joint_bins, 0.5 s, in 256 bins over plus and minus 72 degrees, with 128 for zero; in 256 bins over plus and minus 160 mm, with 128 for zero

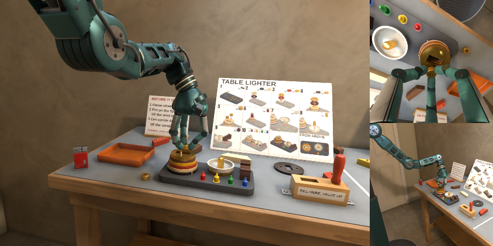R joints 27 31 64 -36 -91 -99, 481 -263 88, 2 6 -100, 34 94 7, 17, tips 0 -17 151, 14 8 151, -14 8 152. Torso joints 832. Base. Camera -139 -226 300, 97 -5 -24, -4 -100 4

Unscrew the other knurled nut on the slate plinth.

135 116 149 164 163 38 3 128 128 128 128 128 128 128 128 128 128 128 128 128
